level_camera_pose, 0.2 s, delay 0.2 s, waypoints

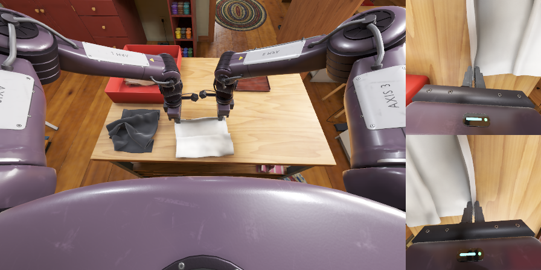R 85 585 401, 0 100 -4, 0 4 100, 5. L -118 586 386, 0 100 -4, 1 -4 -100, 5. Base. Head 0 63. Camera 605, 0 89 46, 100 0 0
R521646350500600496500504600005 L471646346500600496501496400005 B500500500 E500500

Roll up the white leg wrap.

R524639358499600505500495600004 L473639354500600504500504400004
